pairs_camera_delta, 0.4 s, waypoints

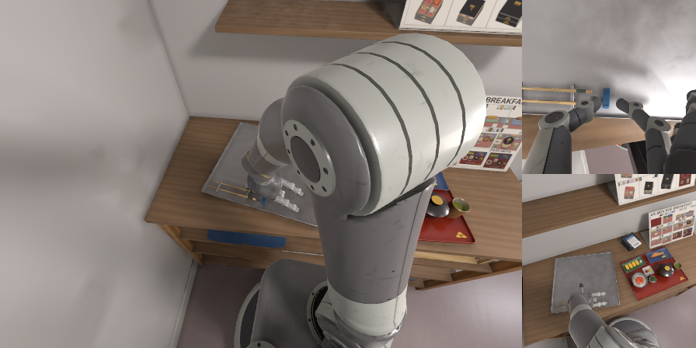R 20 73 803, 7 37 93, 95 26 -18, 25, tips 0 -25 176, 30 125 157, 0 23 178, -30 125 157. Base. Camera 766, 0 -57 -82

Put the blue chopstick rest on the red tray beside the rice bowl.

position x=+2 y=+21 z=+28 grip=+1 thumb thumb_x=+0 thumb_y=+0 thumb_z=+0 index index_x=+0 index_y=+0 index_z=+0 middle middle_x=+0 middle_y=+0 middle_z=+0 ring ring_x=+0 ring_y=+0 ring_z=+0 | base forward=+0 left=+0 turn_left=+0.0
